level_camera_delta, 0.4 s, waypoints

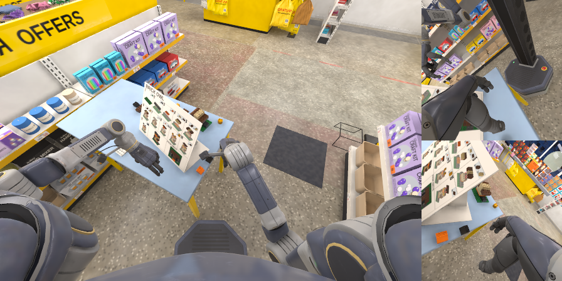R 61 602 324, -1 100 0, -4 0 100, 75, tips 15 2 124, 24 92 125, 6 92 125, -10 40 66, -21 39 60. L -274 661 289, 1 100 0, -88 0 47, 78, tips 15 0 124, 23 -94 125, 6 -93 126, -10 -40 66, -22 -39 59. Base. Head 0 56. Camera 1513, 0 83 56, 100 0 0

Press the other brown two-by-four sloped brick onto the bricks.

R500500501500500500501t500500500i500500500m500500500r500500500l500500500 L500500501500500500499t500500500i500500500r500500500l501500499 B497598408
